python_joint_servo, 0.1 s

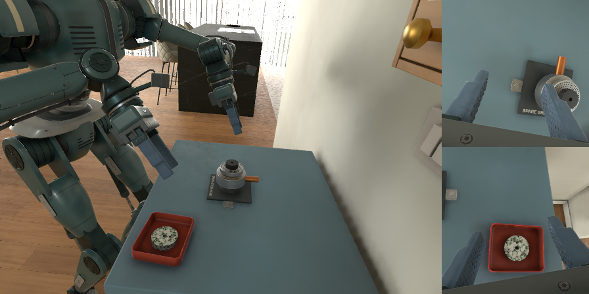R joints 51 58 -57 132 -143 83 32, 468 -218 158, 66 1 -76, 41 -84 34, 72. L joints 70 31 -76 110 51 -90 -85, 494 84 131, 44 -4 -90, 32 -93 19, 60. Torso joints 350. Base. Camera 717 -585 431, -33 82 -46, 91 40 6
right.servo_j([0.890, 1.016, -1.002, 2.301, -2.491, 1.451, 0.559])
right.gripper.move(0.072)
left.servo_j([1.229, 0.548, -1.328, 1.924, 0.887, -1.567, -1.486])
left.gripper.move(0.060)
torso.move(0.350)
base.move(0.000, 0.000, 0.000)

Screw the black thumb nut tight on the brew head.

right.servo_j([0.890, 1.015, -1.002, 2.301, -2.492, 1.452, 0.559])
left.servo_j([1.185, 0.734, -1.347, 2.144, 0.707, -1.502, -1.428])
